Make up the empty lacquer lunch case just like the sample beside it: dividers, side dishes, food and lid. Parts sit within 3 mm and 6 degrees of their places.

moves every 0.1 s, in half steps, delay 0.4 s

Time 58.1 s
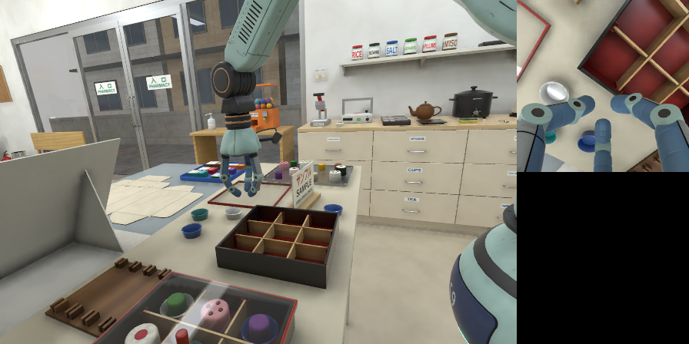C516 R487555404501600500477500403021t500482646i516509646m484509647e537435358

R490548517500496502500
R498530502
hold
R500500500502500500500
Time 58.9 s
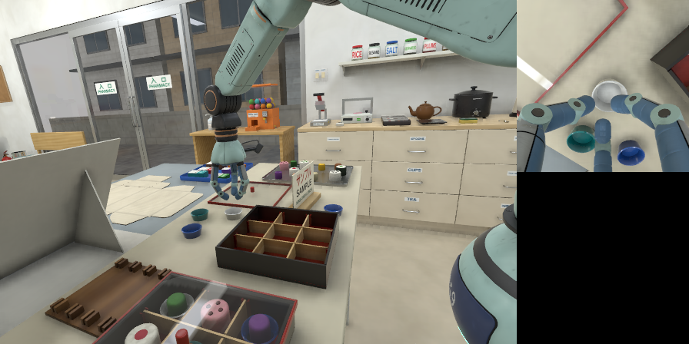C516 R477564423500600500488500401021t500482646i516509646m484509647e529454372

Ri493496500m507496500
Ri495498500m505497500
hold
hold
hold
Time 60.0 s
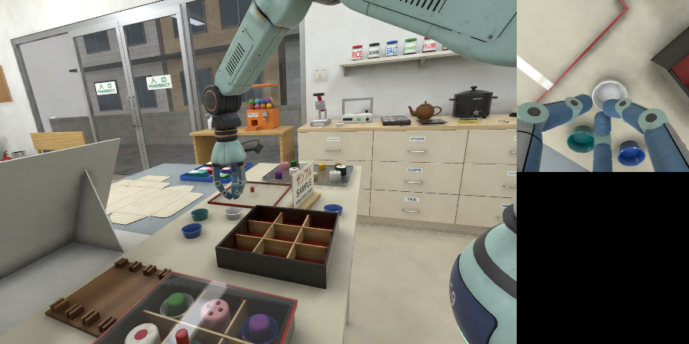C516 R477564423500600500488500401010t500479646i507504647m492504647e529453372

R500530500
R500524500
R500512500
hold
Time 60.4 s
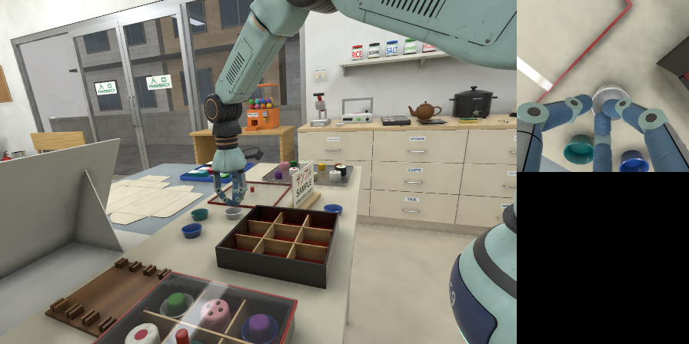C516 R477571423500600500488500401010t500479646i507504647m492504647e527457373

Ri500499500m501500499
Ri500499499
Rt500504501i497498500m504498500
Rm504498500
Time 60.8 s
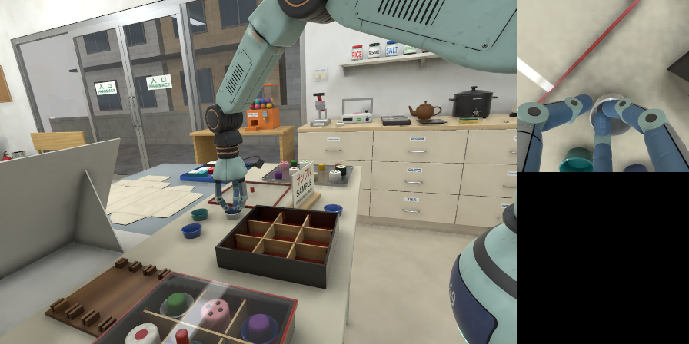C516 R477575423500600500488500401009t500479646i507504647m492504647e526460375

Rt500505500
Rt500502499i496498498m504498498
Rt500506497i491495494m509495494
Rt500509496i486493491m514493491
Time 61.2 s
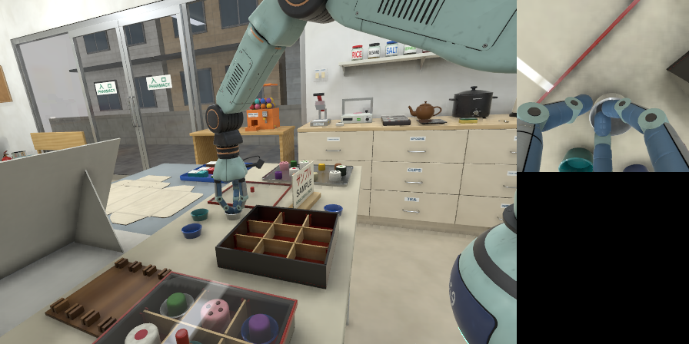C516 R477576423500600500488500401008t500480646i507504647m493504647e526460375

Rt500510495i485492490m515492490
Rt500510495m515493490
hold
hold
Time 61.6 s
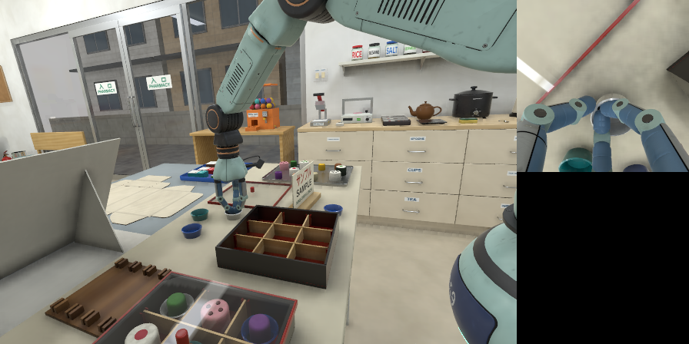C516 R477576423500600500488500401003t500483646i506502647m494502647e526460375

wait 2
R500498500
R500484500
R500466500
R502440496500498500500
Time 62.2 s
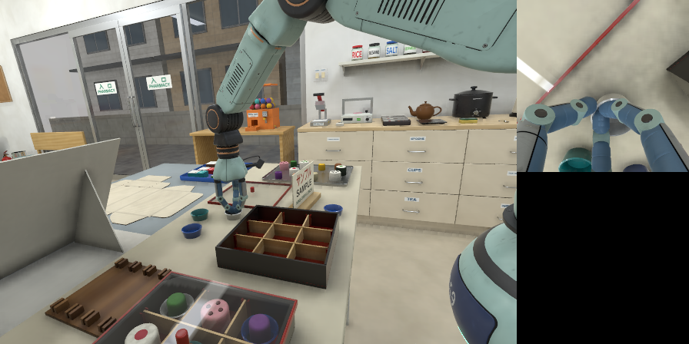C516 R477576423500600500488500401002t500484646i505501646m495501646e526460375

R507424485500494500500
R526440456500488500500
R542462429500484500500
R550484414498482500500
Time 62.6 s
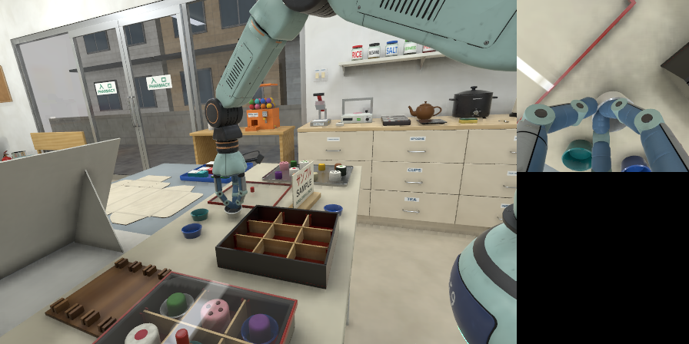C516 R477570423500600500488500401001t500485645i505501646m495501646e527458374

R552494410498480500500
R554500408500478498500
R554500410500480498500
R552500410498480500500
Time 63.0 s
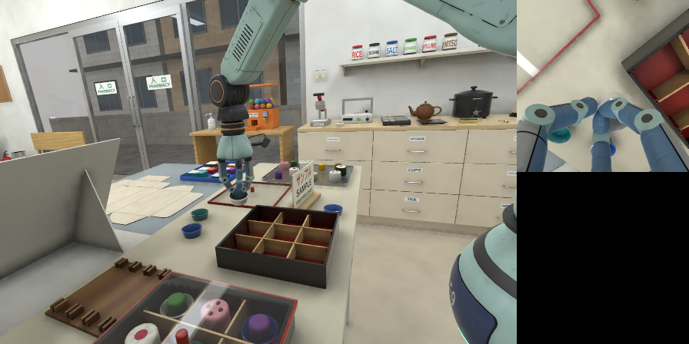C516 R484559412499600501497501400001t500485645i505501646m495501646e533444366

R552500408498480500500
R554500410498480498500
R554498410498480498500
R552498410498480500500
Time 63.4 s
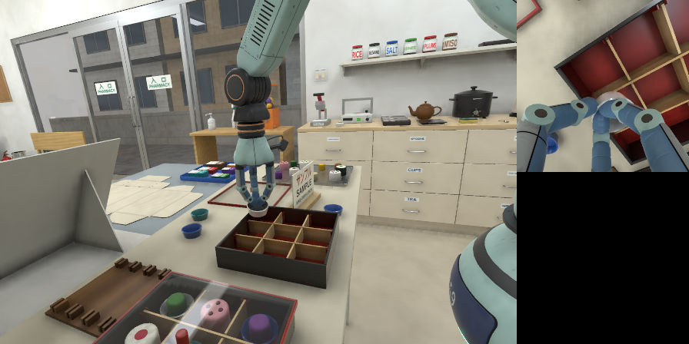C516 R496559392500600501513501401001t500485645i505501646m495501646e539432356

R552500412498480500500
R542504429500484498500
R528506452500490498500
R514504477
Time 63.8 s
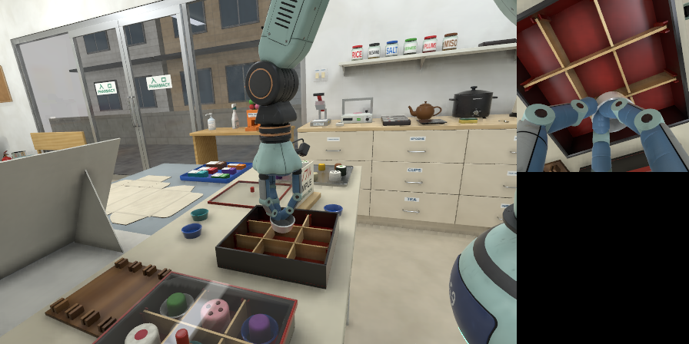C516 R507559372500600500528501404001t500485645i505501646m495501646e545424346

R505502494498498500500
hold
hold
R498520500
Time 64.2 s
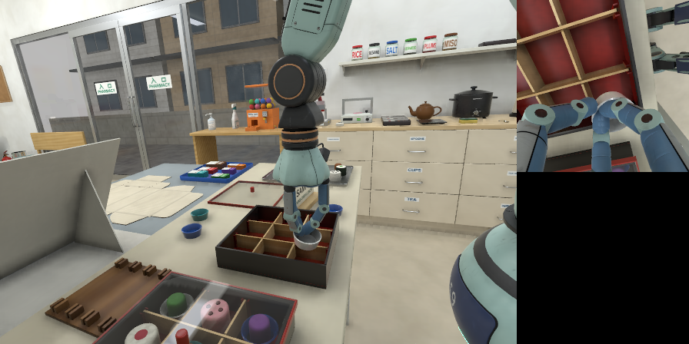C516 R516560358500600501538501407001t500485645i505501646m495501646e549419339

R500540500
R500550502
R500546502
R500534500
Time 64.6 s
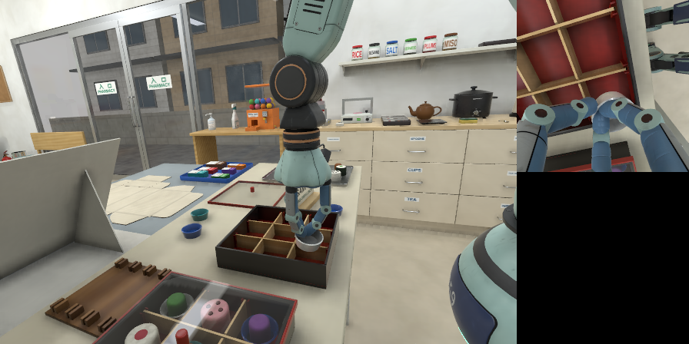C516 R516560358500600500538500408001t500485645i505501646m495501646e549419339

R500522500
R500510500
hold
hold
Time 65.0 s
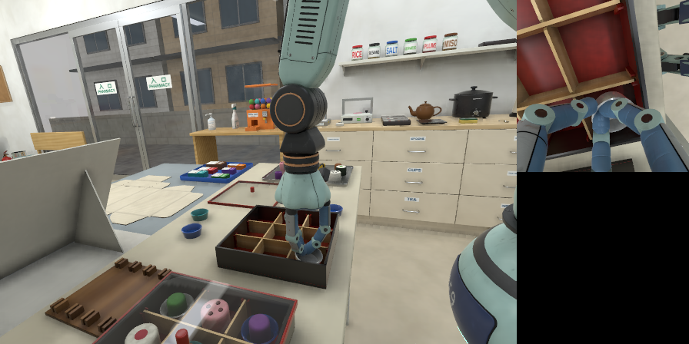C516 R516571358500600500538500408001t500485645i505501646m495501646e541425344

hold
R500502500t500495499i502503500m498503500
Rt500496499
Rt500496499
Rt500495500
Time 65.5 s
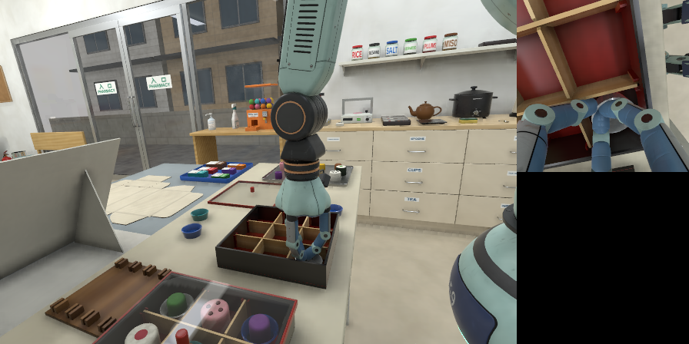C516 R516572358500600500538500408001t500485645i505501646m495501646e539427345

R500500500t500495501
Rt500496503
Rt500500502
Rt500502502
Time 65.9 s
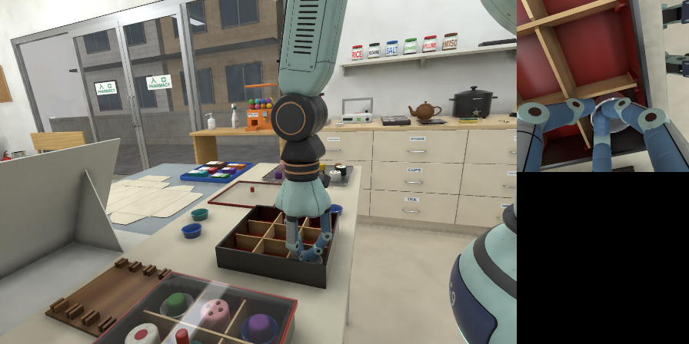C516 R516573358500600500538500408007t500482644i507504646m493503646e538427345

Rt500503502
hold
Rt500501500
Rt500499498
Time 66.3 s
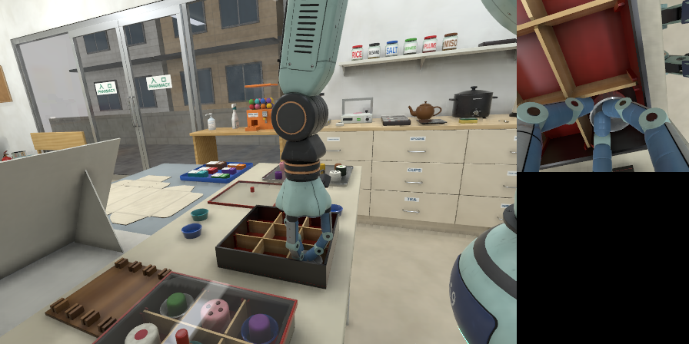C516 R516573358500600500538500408008t500481645i508504646m492504646e538427345

R500496500t500496499
R500476500t500496499
R500456500
R500450500500504500500t500499500
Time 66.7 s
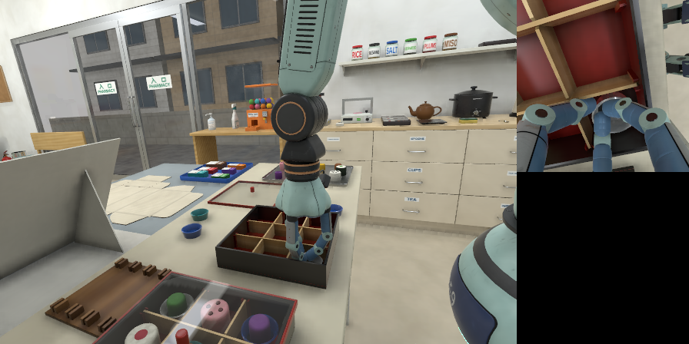C516 R516573358500600500538500408006t500483647i508504646m492504646e538427345

R500452500500512500500t500500501
R500462500500522500500
R500472500500530500500t500500501
R498476500500534500500
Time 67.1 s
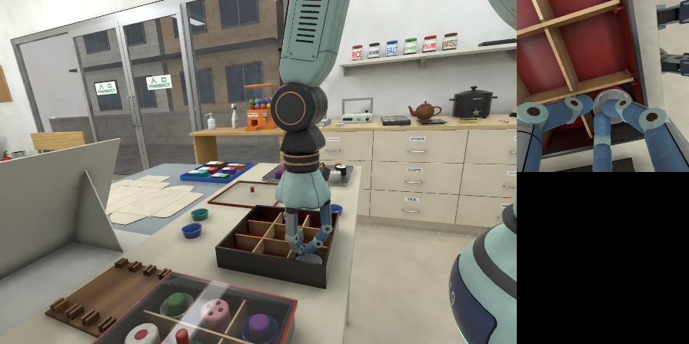C516 R516568358500600500538500408009t500479645i508504646m492504646e543424343

R498478500500534500500
R503482492500534498500
R505490486500534498500
R503502488500534500500
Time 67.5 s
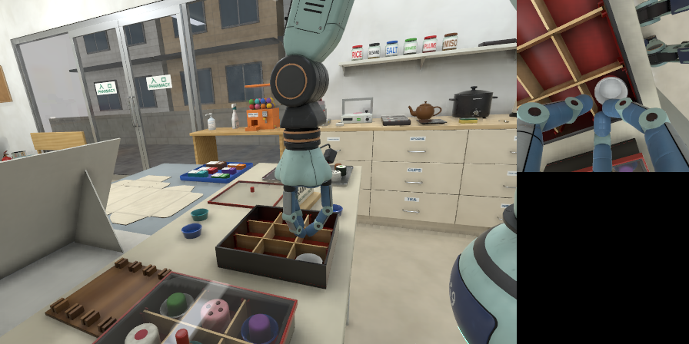C516 R516559358500600500524500403009t500479646i508504646m492504646e550419339

R503516492500536500500
R500522496500536500500
R500524500500534500500
R502524500500528500500
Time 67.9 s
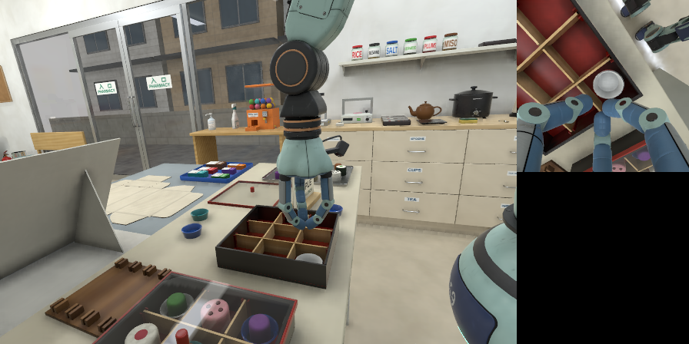C516 R516555357500600500498500400009t500479647i508504646m492504646e553417336

R500522500500524500500
R500516500500514500500
hold
hold
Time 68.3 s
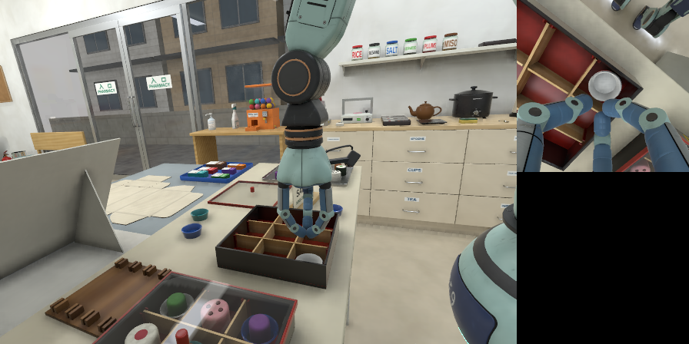C516 R516559356500600500471500404009t500479647i508504646m492504646e550419338

hold
R500500500500496500500t500505500i496498500m504498500
R500502500500490500500
R500504500500488500500t500505500
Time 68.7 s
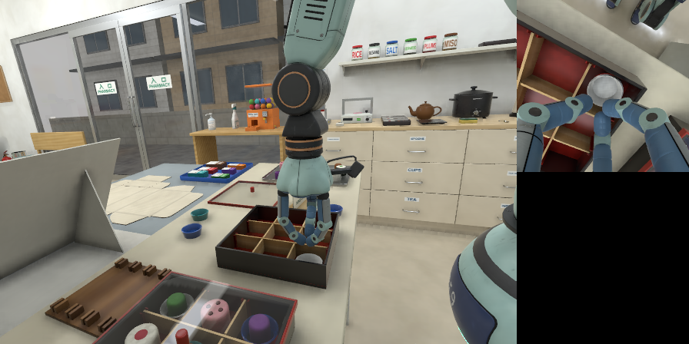C516 R516563356500600500460500408009t500479647i508504646m492504646e547420339

R500504500500488500500t500505500
R500504502500488500500t500505500
R500504502500486500500t500505500
R500504500500486500500t500505500
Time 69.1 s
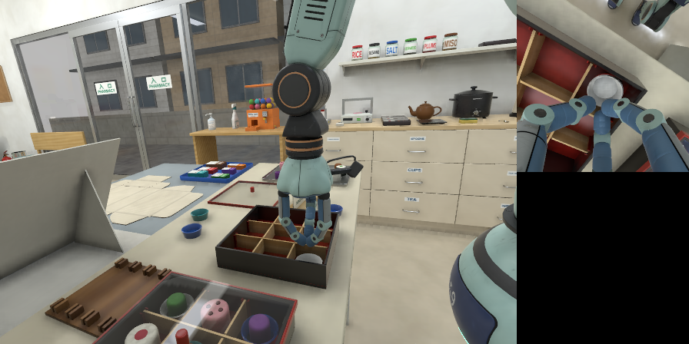C516 R516563356500600500465500406005t500483647i507503647m493503648e547420339

R498502500500488500500t500505500
R498502500500488500500t500506500
R500504500500488500500t500503498i494498497m506498497
R500504500500488500500t500505497i492496496m508496496
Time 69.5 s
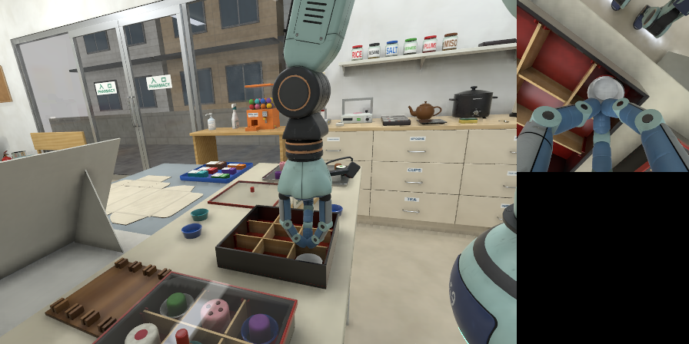C516 R516564356500600500474500403001t500489647i507503648m493502648e546421340

R500504500500486500500
R500506500500478500500i493496496
R500512500498470500500
R500522500498474500500
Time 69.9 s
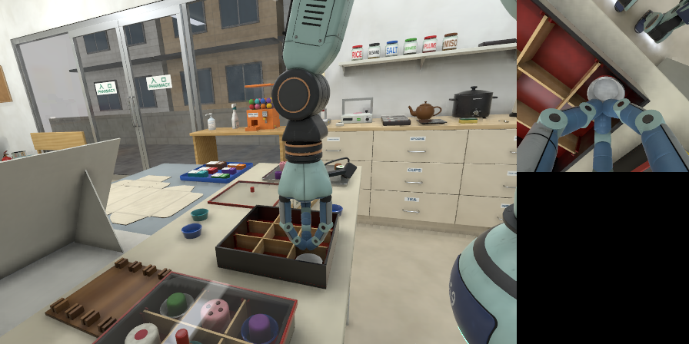C516 R516565356500600500483500401000t500492647i506504648m494503648e545421340

R500532500500484500500m507496496
R500530500i494496496m506496496
R500522500
R500512502
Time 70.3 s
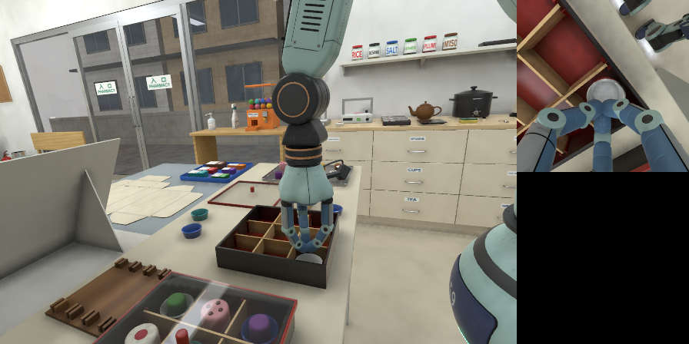C516 R516567356500600500501500400000t500492647i506503648m494503648e544422341

R499504506
R497500506
R497500506
hold
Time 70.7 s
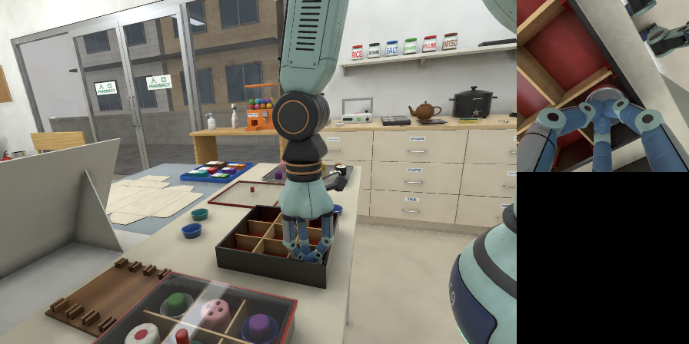C516 R516572356501600500506500400000t500492647i506503647m494503648e539426343

Rt500504498
hold
Ri495497497
Rm505497497
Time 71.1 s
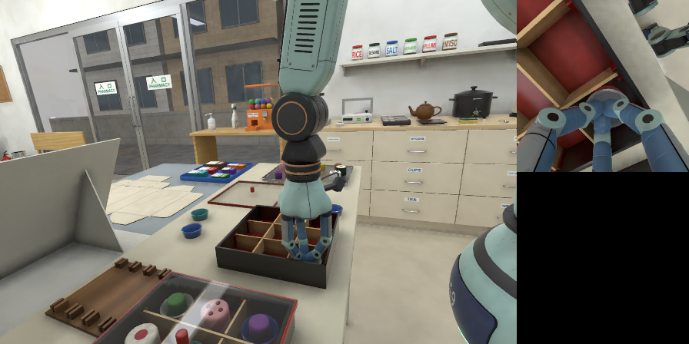C516 R516573357500600500505500400000t500492647i506503647m494503647e538427344

hold
hold
R502498496
R503490492
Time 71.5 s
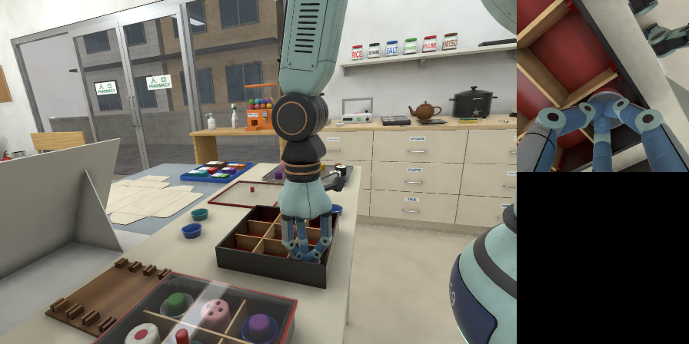C516 R516573357500600500505500400000t500492647i506503647m494503647e538427344

R503470494
R500452496
R500454498500508500500
R500464500502516500500
R500476500502524500500
